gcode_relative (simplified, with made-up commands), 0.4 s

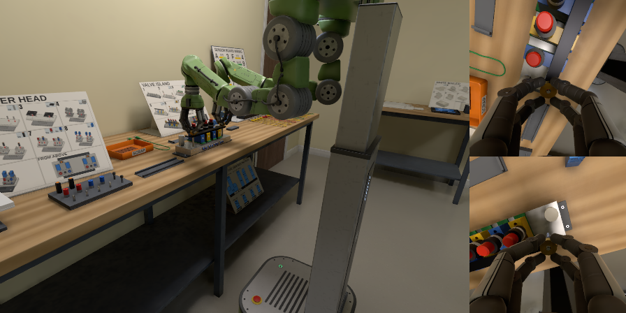R 516 -101 108, 0 0 -100, -30 -96 0, 6, tips 18 -10 147, 18 12 147, -18 12 147, -18 -12 147. L 517 115 108, 0 0 -100, -95 -32 0, 7, tips 19 11 147, 18 -12 147, -18 -12 147, -18 12 147. Base. Camera -240 965 397, 50 -80 -34, -84 -55 4

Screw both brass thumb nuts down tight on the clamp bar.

T1 G91 G1 X0.1 Y-0.2 Z-5.2 A0.0 B0.1 C-2.9 S0.0
T1 M100 (thumb) 0.2 7.2 -3.3
T1 M100 (index) 0.0 -9.4 -4.4
T1 M100 (middle) 0.0 -10.4 -5.1
T1 M100 (ring) 0.0 9.8 -4.5
T2 G91 G1 X0.0 Y0.1 Z-4.9 A-0.2 B-0.1 C-3.3 S0.0
T2 M100 (thumb) 0.1 -5.5 -1.9
T2 M100 (index) 0.0 5.4 -2.7
T2 M100 (middle) 0.0 5.5 -2.5
T2 M100 (ring) 0.0 -5.7 -2.5
